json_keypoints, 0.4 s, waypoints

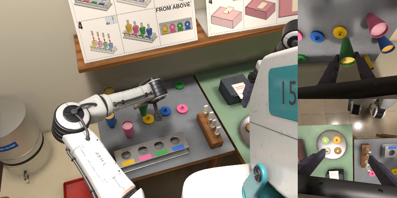R 422 -178 284, 0 0 -100, 0 100 0, 128. L 602 228 123, 52 19 -84, -35 94 0, 44. Base. Camera -87 225 932, 66 -2 -75, -9 -99 -5
{"right": {"points": [421.9, -177.7, 404.1, 421.7, -251.6, 284.1, 421.8, -103.6, 284.2]}, "left": {"points": [540.1, 205.2, 222.8, 590.5, 258.3, 122.5, 613.2, 198.2, 122.7]}, "base": [0.0, 0.0, 0.000]}

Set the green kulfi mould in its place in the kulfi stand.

{"right": {"points": [421.7, -177.4, 404.7, 421.7, -251.4, 284.7, 421.8, -103.4, 284.7]}, "left": {"points": [392.4, 161.8, 238.4, 444.0, 210.1, 137.7, 463.2, 159.3, 137.9]}, "base": [-0.2, 0.0, 0.000]}
